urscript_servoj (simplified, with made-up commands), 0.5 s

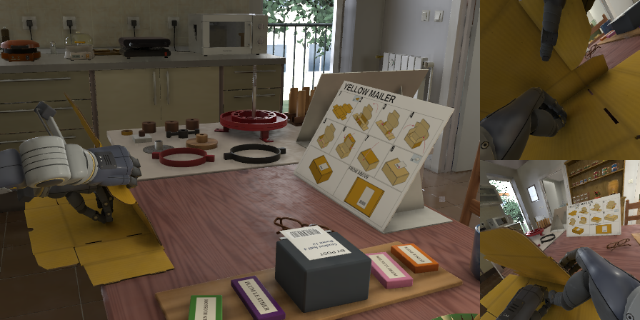R joints -20 9 28 93 56 -66 -8, 505 -50 893, 2 81 -59, 98 10 18, 44, tips 15 18 124, 21 77 125, 4 77 125, -12 79 122, -28 77 109. L joints -16 2 -25 83 -58 -48 72, 499 20 766, 46 3 -89, -88 -6 -46, 0, tips 16 -46 123, 21 -55 127, 4 -51 126, -12 -52 121, -28 -53 109. Torso joints 581. Base. Camera 392 -1042 1219, 36 89 -30, 93 -37 1
right: servoj([-0.3472, 0.1609, 0.4944, 1.6291, 0.9768, -1.1492, -0.1406])
right: rq_move(138)
right: set_thumb([0.015, 0.018, 0.124])
right: set_index([0.021, 0.077, 0.125])
right: set_middle([0.004, 0.077, 0.125])
right: set_ring([-0.012, 0.079, 0.122])
right: set_little([-0.028, 0.077, 0.109])
left: servoj([-0.2817, 0.0399, -0.4389, 1.4552, -1.0200, -0.8371, 1.2575])
left: rq_move(255)
left: set_thumb([0.016, -0.046, 0.123])
left: set_index([0.021, -0.055, 0.127])
left: set_middle([0.004, -0.051, 0.126])
left: set_ring([-0.012, -0.052, 0.121])
left: set_little([-0.028, -0.053, 0.109])
set_torso([0.581])
set_base([0.000, 0.000, 0.0000])

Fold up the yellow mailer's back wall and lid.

right: servoj([-0.3361, 0.0695, 0.5063, 1.5871, 1.1747, -1.1202, -0.4184])
right: rq_move(159)
right: set_thumb([0.015, 0.023, 0.124])
right: set_index([0.021, 0.074, 0.125])
right: set_middle([0.004, 0.075, 0.125])
right: set_ring([-0.012, 0.078, 0.122])
right: set_little([-0.028, 0.072, 0.109])
left: servoj([-0.3204, -0.0023, -0.4730, 1.1812, -1.8207, -0.8957, 2.0277])
left: set_thumb([0.018, -0.065, 0.113])
left: set_index([0.020, -0.037, 0.119])
left: set_middle([0.004, -0.044, 0.122])
left: set_ring([-0.012, -0.047, 0.121])
left: set_little([-0.028, -0.049, 0.109])
set_base([0.000, 0.000, 0.0002])
